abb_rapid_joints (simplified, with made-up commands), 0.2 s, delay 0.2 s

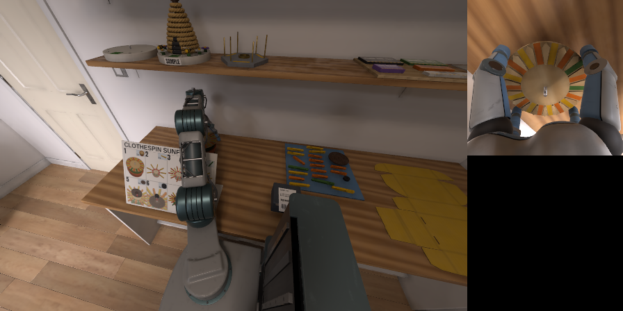R joints 65 6 42 61 0 77 -86, 291 -612 91, 0 0 -100, 96 27 0, 160, tips 0 -92 158, 92 0 158, 0 92 158, -92 0 158. Torso joints 499. Base. Head -78 44. Camera -43 82 675, 15 -70 -69, -98 -21 0
MoveAbsJ [65.0,5.8,42.0,60.9,0.1,77.2,-86.3], v10, fine, tool0;
g_MoveTo 160.4;
Set_thumb [0.0,-92.3,157.7];
Set_index [92.5,0.0,157.7];
Set_middle [0.0,92.4,157.7];
Set_ring [-92.4,0.0,157.7];
Set_torso [499.1];
Set_base [0.0,0.0,0.0];
Set_head [-78.0,44.0];

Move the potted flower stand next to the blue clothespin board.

MoveAbsJ [65.0,5.8,41.9,61.0,0.1,77.2,-86.3], v10, fine, tool0;
g_MoveTo 144.8;
Set_thumb [0.0,-79.8,159.9];
Set_index [75.8,0.0,160.8];
Set_middle [0.0,74.5,160.9];
Set_ring [-74.3,0.0,161.0];
Set_base [0.2,0.0,0.0];
Set_head [-77.9,44.0];
